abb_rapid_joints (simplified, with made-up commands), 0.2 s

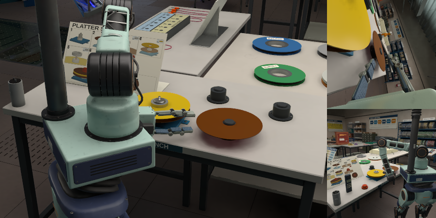R joints -66 75 9 128 -98 96 -69, 355 193 66, 97 -20 -10, 10 -2 99, 47. Torso joints 391. Base. Camera -286 -936 768, 39 80 -45, 90 -44 1
MoveAbsJ [-66.1,75.0,9.3,128.3,-97.9,96.5,-68.8], v10, fine, tool0;
g_MoveTo 47.1;
Set_torso [391.4];
Set_base [0.0,0.0,0.0];

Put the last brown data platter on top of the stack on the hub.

MoveAbsJ [-65.9,75.0,9.0,128.2,-98.4,96.2,-68.8], v10, fine, tool0;
Set_base [0.1,0.0,0.0];
